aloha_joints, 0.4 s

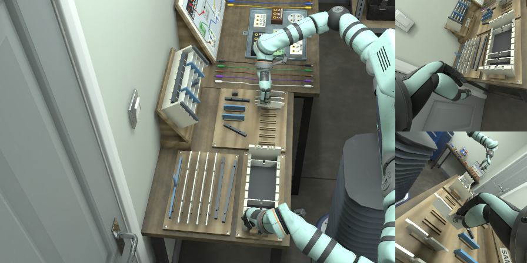R joints 58 80 -53 97 153 -72 -56, 481 -256 85, 1 20 -98, 1 98 20, 0, tips 13 36 104, 18 44 105, 3 44 105. L joints 29 92 -5 111 124 -74 10, 478 346 189, 0 0 -100, -77 64 0, 18, tips 13 -24 105, 18 -54 105, 4 -55 105. Torso joints 183. Base. Camera 462 1104 1523, 13 -63 -76, -99 -14 -6
[0.508, 1.599, -0.087, 1.939, 2.156, -1.299, 0.169, 0.22, 0.013, -0.024, 0.105, 0.018, -0.054, 0.105, 0.004, -0.055, 0.105, 1.013, 1.398, -0.920, 1.696, 2.672, -1.249, -0.978, 0.00, 0.013, 0.036, 0.104, 0.018, 0.044, 0.105, 0.003, 0.044, 0.105, 0.183, 0.000, 0.000, 0.000]

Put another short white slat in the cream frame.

[0.510, 1.600, -0.087, 1.938, 2.157, -1.300, 0.169, 0.22, 0.013, -0.024, 0.105, 0.018, -0.055, 0.106, 0.004, -0.055, 0.106, 1.168, 1.311, -0.950, 1.824, 2.516, -1.152, -0.727, 0.00, 0.019, 0.073, 0.077, 0.015, 0.018, 0.088, 0.005, 0.027, 0.096, 0.183, 0.000, 0.000, 0.000]
